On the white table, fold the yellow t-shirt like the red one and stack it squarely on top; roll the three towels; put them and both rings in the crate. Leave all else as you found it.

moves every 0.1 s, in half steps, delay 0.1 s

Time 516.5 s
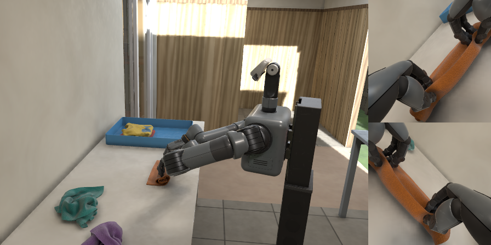C518 R488693669482598502403483483003t518540622i525559625m506560624r487555621e604644704 L483692629483599502591516461005t519460622i525438625m506439624r487444621e497631530

R480484504497502475500 L479486502497500475500
R478484504497502475500t504529485i498480491 L477486503497500475500
R480484504497500477500m500489495r500499500 L477484503497500477500t503472486m500511496r500502500
R482484503498500479500 L479484502498500479500i498520492
R487488501499500486500 L487490501499500486500
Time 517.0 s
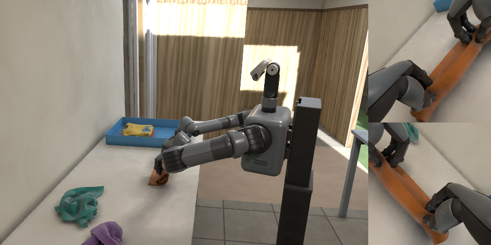C518 R485690670506600499401505484003t518540622i525559625m506559624r487553621e591638705 L480689629506600499592494461005t518461622i525438624m506440624r487444621e495627529

R494494500 Li498521492
L498498501
hold
Lm500511496
Lt503470485
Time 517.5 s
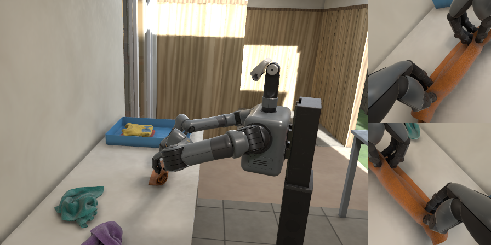C518 R483689670512599499402512484002t518540622i525558625m506559624r487553621e587636704 L478688630512599498591488461005t518461622i525439625m506440624r487445621e495626529

Re497470510
Re492440518 Lm500511495r500502500
R500498500e490434517
R500498500e490438513
R500498500498500501500e487432510
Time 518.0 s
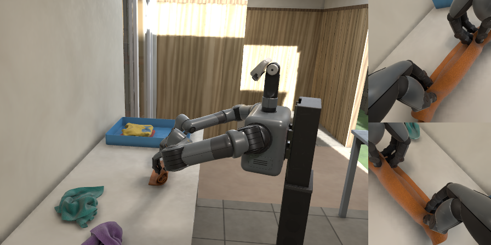C518 R483689670512599499402512484002t518540622i525558625m506559624r487553621e586627707 L478688630512599498591488461005t518462622i525439625m506441625r487446621e495626529

R500498500e485434506
R500498500e488440503
Re482442498
Re483444496 Le500500500
Re479448491
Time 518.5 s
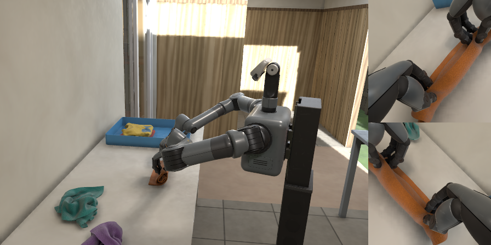C518 R483689670512599498402511484002t518540622i525558625m506559624r487553621e582611708 L478688630512599498591488461005t518462622i525439625m506441625r487446621e495626529

R499500498e481448490 Le498492501
Re480450488
R492498501500500496500e472456483 L494498500500500496500
R478500504499500486500e453470473 L479502502499502486500
R466500507497500477500 L464502506497502475500
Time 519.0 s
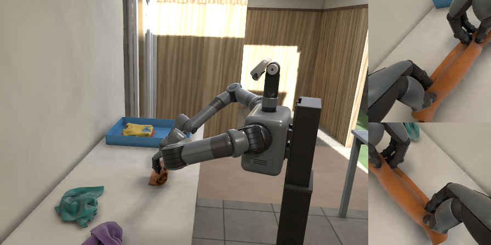C518 R483689670513599498402513484002t518540622i525558624m506559624r487553621e576597705 L478687630513599498591487461005t518462622i525439625m506441625r487446621e495625529

R462502507496502474500 L460502507496500474500i498521492
R463502504496502474500m500490496 L459500505496500474500
R465500505496500474500 L462498507496502474500
R467500504496500474500 L465500505497502475500t503469484
R469506504496500474500 L470506505497500475500t503468484
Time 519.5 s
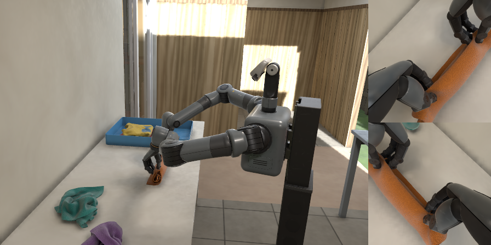C518 R474689672535594495407534484002t518540622i524558624m506559624r487553621e561599696 L469688631536593495585465461005t518462623i525440625m506441624r487446621e494623535

R472510505497500475500 L469510504497500475500
R472512507497500475500m500490496e440536436 L472510505497500475500
R476510505498502479500e443534428 L478508504498500479500m500511495
R482504503500502485500e458528437 L484506502499500486500
R488502503500500489500t504530485 L487504501498500490500
